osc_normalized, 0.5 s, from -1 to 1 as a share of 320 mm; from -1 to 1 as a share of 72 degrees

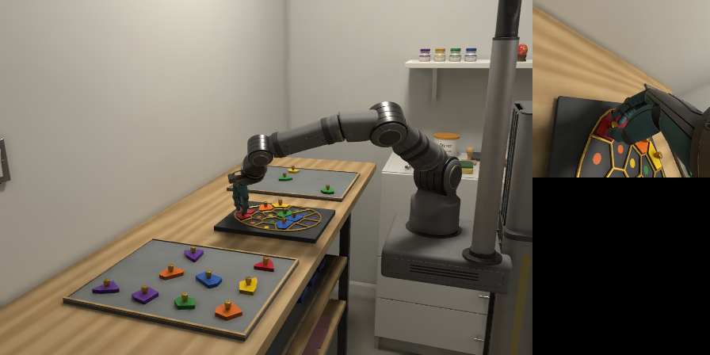R 562 175 49, 0 -3 -100, 72 -70 2, 15, tips 13 24 105, 21 51 105, 5 51 106. Base. Camera 29 1360 512, 35 -90 -28, -93 -36 -2

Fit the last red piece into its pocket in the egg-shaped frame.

[-0.135, 0.204, 0.034, 0.006, 0.000, 0.088, 0.17, 0.000, -0.011, 0.003, -0.003, 0.016, 0.000, 0.000, 0.015, 0.000, 0.000, 0.000, 0.000]
